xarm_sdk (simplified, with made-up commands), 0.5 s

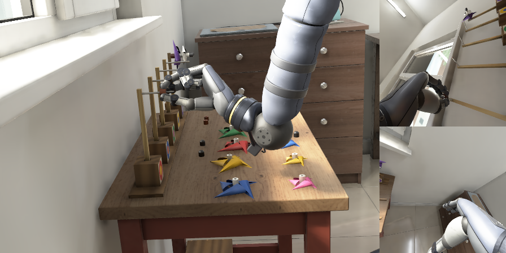R 545 -226 419, 0 0 -100, 100 0 0, 96, tips 15 -12 123, 21 106 124, 4 106 125, -13 107 122, -28 104 102. L 416 598 197, 80 59 1, -43 60 -67, 5, tips 15 -36 125, 24 -56 126, 6 -57 125, -10 -42 59, -22 -41 53. Base. Camera -214 1243 393, 64 -71 -29, -76 -65 -8
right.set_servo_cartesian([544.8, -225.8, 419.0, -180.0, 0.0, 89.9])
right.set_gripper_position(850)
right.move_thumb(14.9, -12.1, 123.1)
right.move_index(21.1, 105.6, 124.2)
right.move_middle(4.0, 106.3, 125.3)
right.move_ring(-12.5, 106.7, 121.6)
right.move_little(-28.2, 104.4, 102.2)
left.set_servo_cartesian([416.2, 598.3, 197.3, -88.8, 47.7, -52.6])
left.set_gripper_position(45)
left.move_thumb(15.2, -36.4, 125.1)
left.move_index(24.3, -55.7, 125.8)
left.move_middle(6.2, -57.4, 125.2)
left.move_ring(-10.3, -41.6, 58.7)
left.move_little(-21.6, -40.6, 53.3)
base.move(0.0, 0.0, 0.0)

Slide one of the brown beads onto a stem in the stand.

right.move_thumb(14.9, -12.0, 123.1)
left.set_servo_cartesian([416.0, 598.2, 197.2, -88.8, 47.7, -52.6])
left.set_gripper_position(109)
left.move_thumb(15.1, -32.0, 125.2)
left.move_index(24.3, -59.9, 126.0)
left.move_middle(6.2, -61.4, 125.3)
left.move_ring(-10.6, -41.8, 58.6)
left.move_little(-21.2, -40.6, 53.1)
